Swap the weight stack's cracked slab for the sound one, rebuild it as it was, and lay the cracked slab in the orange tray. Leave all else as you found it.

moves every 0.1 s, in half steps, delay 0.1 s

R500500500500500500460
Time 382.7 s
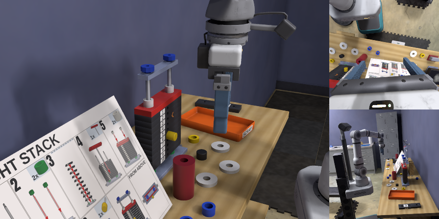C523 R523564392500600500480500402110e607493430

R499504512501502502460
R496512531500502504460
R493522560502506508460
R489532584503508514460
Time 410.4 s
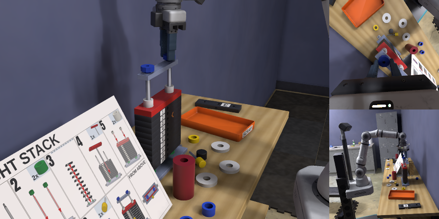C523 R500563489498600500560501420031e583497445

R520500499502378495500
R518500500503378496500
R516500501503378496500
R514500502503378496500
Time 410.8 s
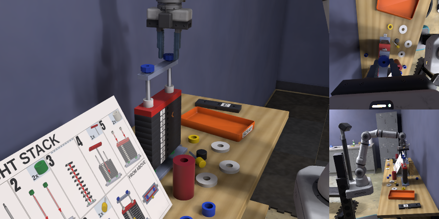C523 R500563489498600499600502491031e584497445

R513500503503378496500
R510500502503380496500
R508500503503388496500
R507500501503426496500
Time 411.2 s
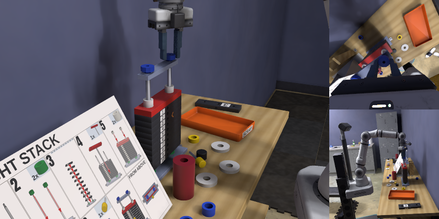C523 R501563489499600499581501559031e584497445

hold
hold
hold
R502498499500500500500
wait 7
R502500499502500499511
R504500500501502497500
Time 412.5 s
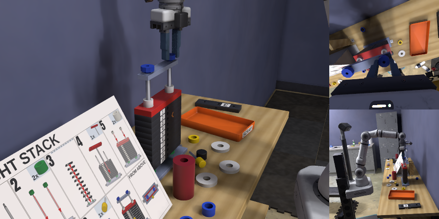C523 R501563489499600500566501575031e584497445

R504500500501504497500
R504500500502514499500
R500500500502550499500
R500500500500588500500
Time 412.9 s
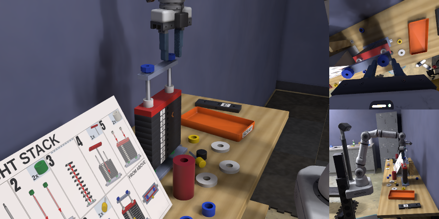C523 R502563489500600500576500565042e584497445

R500500500500612500500
R500498500500618500500
R500498500500620500500
R500500500501622502500
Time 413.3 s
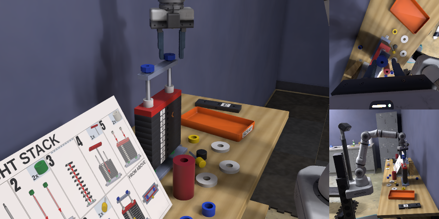C523 R502563489500600500600500502043e584497445

R503500501501622502500
R502500499500622500500
R503500501500620500500
R504498500500620500500
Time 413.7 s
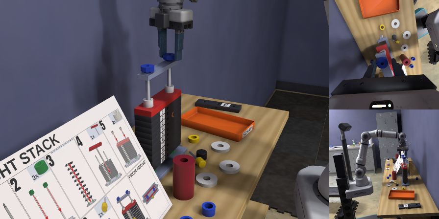C523 R501563489500600500569500427043e584497445

R504498498500622500500
R502498499498622501500
R500500500500622500500
R500500500500620500500
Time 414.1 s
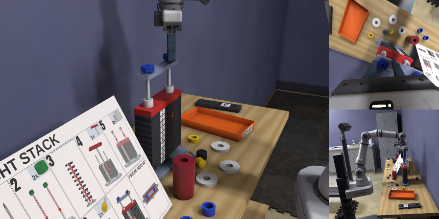C523 R502563489500600500482500402042e584497445

R500500500500620500500
R500500500501622502500
R500500500501622502500
R500500500501622502500
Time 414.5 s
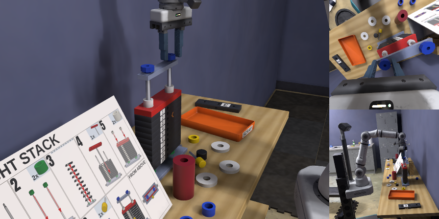C523 R502563489500600501415500447042e584497445

R500500500498620501500
R500498500498620501500
R501500502500620500500
R504500503500622500500
